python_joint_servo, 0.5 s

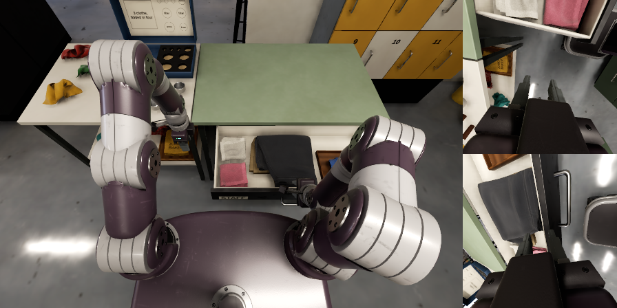R joints 28 -3 89 103 -22 -37 83, 296 -256 156, 48 0 -88, -88 -1 -48, 35. L joints -1 49 -7 114 0 23 -89, 456 179 231, 1 0 -100, -100 -1 -1, 39. Torso joints 741. Base. Head 0 60. Camera 8 0 927, 50 0 -87, 0 -100 0
right.servo_j([0.487, -0.049, 1.559, 1.791, -0.391, -0.648, 1.445])
right.gripper.move(0.035)
left.servo_j([-0.022, 0.859, -0.122, 1.989, 0.008, 0.406, -1.551])
left.gripper.move(0.039)
torso.move(0.741)
base.move(0.000, 0.000, 0.000)
head.move(0.000, 1.049)

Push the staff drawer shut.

right.servo_j([1.315, 0.538, 1.567, 1.522, -0.930, -0.963, 0.987])
left.servo_j([-0.022, 0.875, -0.147, 2.002, 0.006, 0.403, -1.549])
torso.move(0.742)
